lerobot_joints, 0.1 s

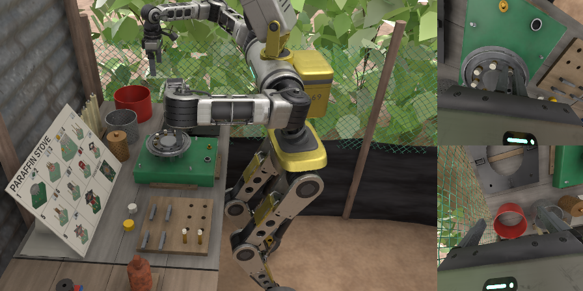R joints 106 70 -97 100 -83 97 -138, 423 -363 236, 0 0 -100, 19 98 0, 110. L joints 99 10 -108 104 -85 72 -89, 355 -16 116, 0 1 -100, 0 100 1, 10. Torso joints 396. Base. Camera 363 1114 947, -10 -79 -60, -99 13 0
{"right_j1.pos": 106.4, "right_j2.pos": 69.5, "right_j3.pos": -97.1, "right_j4.pos": 100.5, "right_j5.pos": -82.7, "right_j6.pos": 97.0, "right_j7.pos": -138.0, "right_grip.pos": 100, "left_j1.pos": 98.6, "left_j2.pos": 10.4, "left_j3.pos": -108.1, "left_j4.pos": 104.2, "left_j5.pos": -85.4, "left_j6.pos": 72.4, "left_j7.pos": -88.6, "left_grip.pos": 9, "t1.pos": 396.4, "forward.pos": 0.0, "left.pos": 0.0, "turn_left.pos": 0.0}

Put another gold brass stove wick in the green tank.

{"right_j1.pos": 106.4, "right_j2.pos": 69.5, "right_j3.pos": -97.1, "right_j4.pos": 100.5, "right_j5.pos": -82.7, "right_j6.pos": 97.0, "right_j7.pos": -138.0, "right_grip.pos": 100, "left_j1.pos": 98.6, "left_j2.pos": 10.4, "left_j3.pos": -108.1, "left_j4.pos": 104.2, "left_j5.pos": -85.4, "left_j6.pos": 72.4, "left_j7.pos": -88.6, "left_grip.pos": 19, "t1.pos": 396.4, "forward.pos": 0.0, "left.pos": 0.0, "turn_left.pos": 0.0}
